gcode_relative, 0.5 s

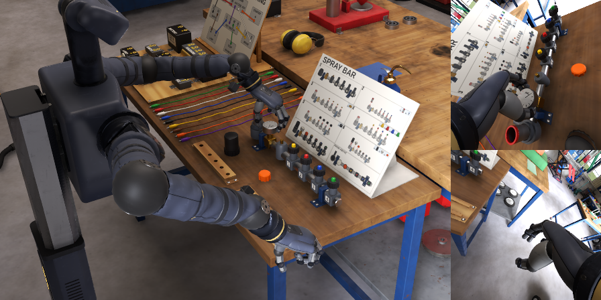R 337 -467 982, 1 1 -100, 98 -18 0, 48, tips 15 15 125, 24 78 125, 6 78 126, -10 40 66, -21 39 59. L 612 127 956, -1 1 -100, -67 74 1, 48, tips 14 -16 125, 24 -78 125, 6 -79 125, -10 -42 57, -22 -42 51. Base. Camera -231 -1348 1985, 35 76 -55, 89 -45 -5

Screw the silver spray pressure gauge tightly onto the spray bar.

T1 G91 G1 X0.0 Y0.0 Z0.0 A0.0 B0.0 C0.0 S47.5
T2 G91 G1 X1.0 Y0.8 Z0.5 A0.5 B-0.1 C56.9 S46.2
T2 M100 (middle) -0.2 1.1 0.2
